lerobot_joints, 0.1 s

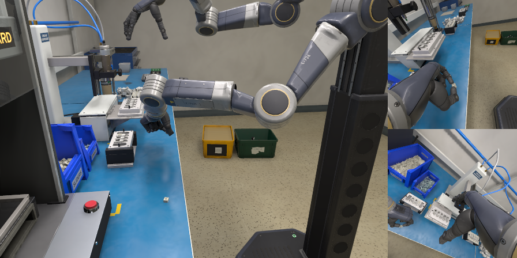R joints 24 86 -56 84 51 -99 45, 587 -112 365, 0 0 -100, 100 0 0, 96, tips 15 -12 123, 21 106 124, 4 106 125, -13 107 122, -28 104 102. L joints 11 48 -45 52 73 -73 -37, 537 -10 60, -34 -21 -92, -49 87 -2, 2, tips 18 -33 107, 19 -57 108, 6 -43 64, -10 -41 57, -22 -41 52. Torso joints 667. Camera 541 852 413, -10 -92 -37, -99 11 -1
{"right_j1.pos": 23.8, "right_j2.pos": 86.4, "right_j3.pos": -56.2, "right_j4.pos": 83.6, "right_j5.pos": 51.1, "right_j6.pos": -98.8, "right_j7.pos": 44.9, "right_grip.pos": 100, "right_thumb_x.pos": 14.9, "right_thumb_y.pos": -12.0, "right_thumb_z.pos": 123.1, "right_index_x.pos": 21.1, "right_index_y.pos": 105.6, "right_index_z.pos": 124.2, "right_middle_x.pos": 3.9, "right_middle_y.pos": 106.3, "right_middle_z.pos": 125.3, "right_ring_x.pos": -12.6, "right_ring_y.pos": 106.7, "right_ring_z.pos": 121.6, "right_little_x.pos": -28.2, "right_little_y.pos": 104.3, "right_little_z.pos": 102.2, "left_j1.pos": 11.0, "left_j2.pos": 47.8, "left_j3.pos": -44.5, "left_j4.pos": 51.9, "left_j5.pos": 72.6, "left_j6.pos": -72.9, "left_j7.pos": -36.9, "left_grip.pos": 2, "left_thumb_x.pos": 18.2, "left_thumb_y.pos": -33.3, "left_thumb_z.pos": 106.7, "left_index_x.pos": 18.6, "left_index_y.pos": -56.9, "left_index_z.pos": 108.2, "left_middle_x.pos": 6.1, "left_middle_y.pos": -43.4, "left_middle_z.pos": 64.0, "left_ring_x.pos": -9.9, "left_ring_y.pos": -40.9, "left_ring_z.pos": 57.3, "left_little_x.pos": -21.8, "left_little_y.pos": -41.1, "left_little_z.pos": 51.8, "t1.pos": 667.4}

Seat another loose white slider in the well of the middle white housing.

{"right_j1.pos": 23.8, "right_j2.pos": 86.4, "right_j3.pos": -56.2, "right_j4.pos": 83.6, "right_j5.pos": 51.1, "right_j6.pos": -98.8, "right_j7.pos": 44.9, "right_grip.pos": 100, "right_thumb_x.pos": 14.9, "right_thumb_y.pos": -12.0, "right_thumb_z.pos": 123.1, "right_index_x.pos": 21.1, "right_index_y.pos": 105.6, "right_index_z.pos": 124.2, "right_middle_x.pos": 3.9, "right_middle_y.pos": 106.3, "right_middle_z.pos": 125.3, "right_ring_x.pos": -12.6, "right_ring_y.pos": 106.7, "right_ring_z.pos": 121.6, "right_little_x.pos": -28.2, "right_little_y.pos": 104.3, "right_little_z.pos": 102.2, "left_j1.pos": 16.1, "left_j2.pos": 45.8, "left_j3.pos": -42.8, "left_j4.pos": 59.3, "left_j5.pos": 67.9, "left_j6.pos": -69.8, "left_j7.pos": -23.8, "left_grip.pos": 0, "left_thumb_x.pos": 18.3, "left_thumb_y.pos": -36.8, "left_thumb_z.pos": 104.0, "left_index_x.pos": 19.5, "left_index_y.pos": -52.2, "left_index_z.pos": 105.8, "left_middle_x.pos": 6.1, "left_middle_y.pos": -44.4, "left_middle_z.pos": 63.0, "left_ring_x.pos": -10.0, "left_ring_y.pos": -41.0, "left_ring_z.pos": 57.1, "left_little_x.pos": -21.4, "left_little_y.pos": -41.0, "left_little_z.pos": 51.9, "t1.pos": 667.4}
